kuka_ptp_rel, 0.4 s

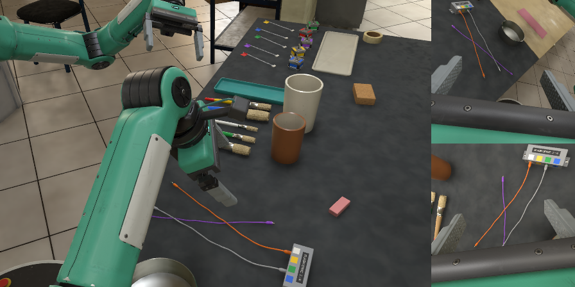R joints 72 56 -51 122 -109 93 69, 578 -253 219, 50 14 -85, -14 -96 -24, 110. L joints 55 35 -28 105 -69 82 -14, 554 104 276, -9 -90 -43, -94 -7 34, 110. Torso joints 603. Camera 440 -745 676, 19 76 -62, 97 -24 0

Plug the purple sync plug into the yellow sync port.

R: PTP_REL {A1 8.99, A2 -1.66, A3 -13.77, A4 -2.96, A5 -1.12, A6 0.41, A7 5.80}
L: PTP_REL {A1 0.08, A2 -0.03, A3 -0.01, A4 -0.07, A5 0.01, A6 0.03, A7 0.01}
